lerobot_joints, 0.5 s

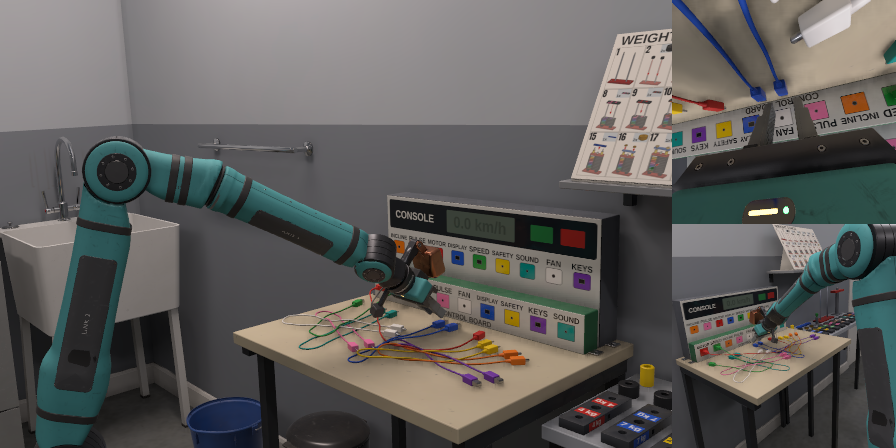R joints 8 10 109 46 21 -58, 868 -54 43, 73 16 -67, -22 98 0, 27. Camera 67 -1405 531, 38 91 -18, 92 -39 -4
{"j1.pos": 8.0, "j2.pos": 9.8, "j3.pos": 108.8, "j4.pos": 46.4, "j5.pos": 21.3, "j6.pos": -58.4, "grip.pos": 24}

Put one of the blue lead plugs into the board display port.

{"j1.pos": 7.9, "j2.pos": 11.3, "j3.pos": 109.6, "j4.pos": 51.6, "j5.pos": 20.0, "j6.pos": -64.1, "grip.pos": 24}
